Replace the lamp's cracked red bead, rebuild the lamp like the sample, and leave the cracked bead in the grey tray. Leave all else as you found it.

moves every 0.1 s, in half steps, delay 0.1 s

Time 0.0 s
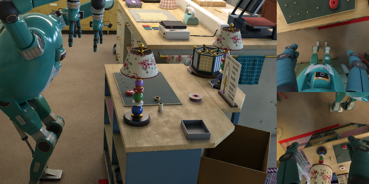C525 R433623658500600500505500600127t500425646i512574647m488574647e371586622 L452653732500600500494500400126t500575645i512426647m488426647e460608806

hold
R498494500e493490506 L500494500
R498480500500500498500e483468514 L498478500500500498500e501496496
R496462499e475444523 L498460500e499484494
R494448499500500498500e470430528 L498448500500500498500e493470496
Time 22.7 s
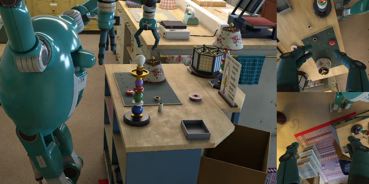C525 R478599544500600500511500599127t500425646i512574647m488574647e406548527 L520635687500600503405499531056t500537645i512464646m488464646e473583747

L479460380497558501500e555478431
L478466379497558501500e555480422
L478474382497556501500e550482417
L481482394497550501500e541486422
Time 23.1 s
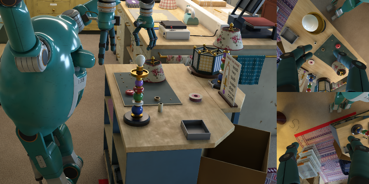C525 R478600544499600500511500599127t500425646i512574647m488574647e406548527 L514627658500600502431499572056t500537645i512464646m488464646e488577727

L485492414497542501500
L492510447497532501500
L496518476498522499500
L499512493
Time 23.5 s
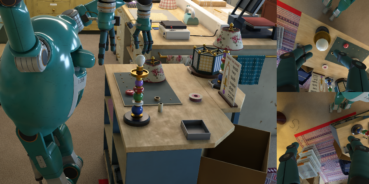C525 R479600544499600500511500599127t500425646i512574647m488574647e406548527 L512627645500600501450499587056t500537645i512464646m488464646e493577717

hold
L500500500
hold
hold
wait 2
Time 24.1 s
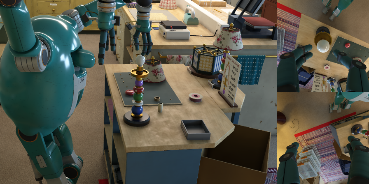C525 R479600544499600500511500599127t500425646i512574647m488574647e406548527 L512628645500600500452500588056t500537645i512464646m488464646e493578717

hold
L499502502
hold
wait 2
L498514499
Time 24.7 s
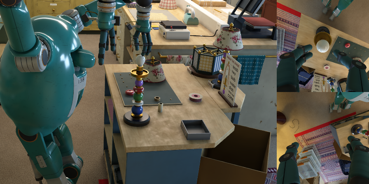C525 R479600544499600500511500599127t500425646i512574647m488574647e406548527 L512628645500600500452500588056t500537645i512464646m488464646e493578717

L498532499
L499548502
L500558500
L500562500e509524504
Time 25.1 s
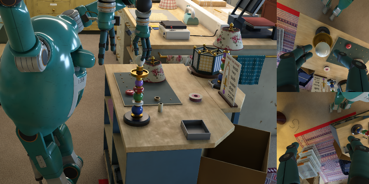C525 R479600544499600500511500599127t500425646i512574647m488574647e406548527 L511636645500600500452500588056t500537645i512464646m488464646e494581718

L498562499e507522503
L500552500e507522503
L500538500t500496500i500504500m500504500e505516503
L499524502499500502500t500495500i500505500m500505500
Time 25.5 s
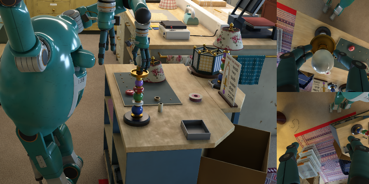C525 R478599544500600500511500599127t500425646i512574647m488574647e406548527 L511648645500600500452500588056t500537645i512464646m488464646e496586718

L500506500t500495500i500505500
Lt500495500i500505500m500505500
Lt500495500i500505500m500505500
Lt500495500i500505500m500505500
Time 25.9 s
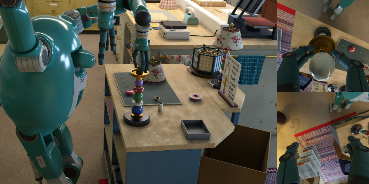C525 R478599544500600500511500599127t500425646i512574647m488574647e406548527 L511650645500600500452500588044t500531645i512470647m488470646e497587719

Lt500495500i500505500m500505500
Lt500495500i500505500m500505500
Lt500495500i500505500m500504500
Lt500495500i500505500m500504500
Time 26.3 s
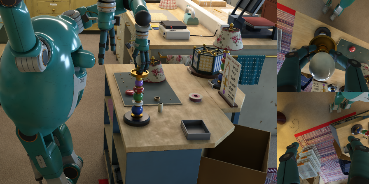C525 R479600544500600500511500599127t500425646i512574647m488574647e406548527 L511650645500600500452500588032t500525645i512476647m488476646e497587719

Lt500495500i500505500m500504500
Lt500498500i500505500m500504500
Lt500501500i500505500m500501500
Lt500493498i500504499m500504499
Lt500481492i500512495m500513495
Lt500470486i500521491m500521492
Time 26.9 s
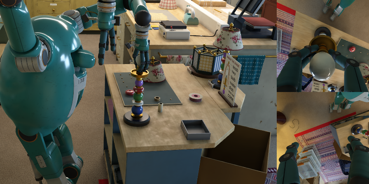C525 R479600544500600500511500599127t500425646i512574647m488574647e406548527 L511650645500600500452500588025t500522646i512481647m488479647e497587719

Lt500469484i500523490m500523491
Li500523490m500523491
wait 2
L501498498500492500500
L501498498500482500500
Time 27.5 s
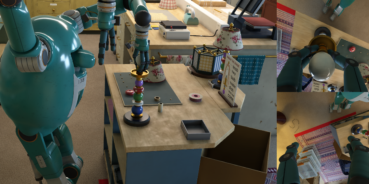C525 R479599544500600500511500599127t500425646i512574647m488574647e406548527 L511650645500600500451500587021t500519645i512482646m488481646e497587719

L499498497500466500500
L499498497500446500500
L499498497500418500500e495484496
L499498497500396500500
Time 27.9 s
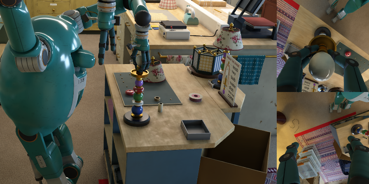C525 R479599544500600500511500599127t500425646i512574647m488574647e406548527 L511650645500600500432500573021t500519645i512482646m488481646e496586719

L499498497500386500500
L500498496500384500500e495478491
L500498496502384501500
L500498496500386500500
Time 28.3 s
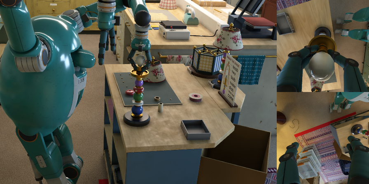C525 R479599544500600500511500599127t500425646i512574647m488574647e406548527 L511650644500600500400500500021t500519645i512482646m488481646e495582718

L500498496500386500500e493480492
L500498496500386500500
L500498496500386500500
L502498496500386500500e493478492
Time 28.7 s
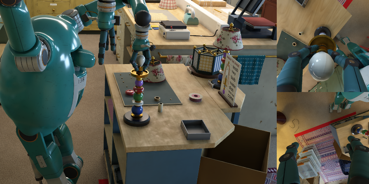C525 R479599544500600500511500599127t500425646i512574647m488574647e406548527 L511650644500600500442500418021t500519645i512481646m488481646e494578716

L502498496500384500500t500472485i500524489m500523490
L502498496500384500500
L501498498498386499500e490476493
L501498498498386499500
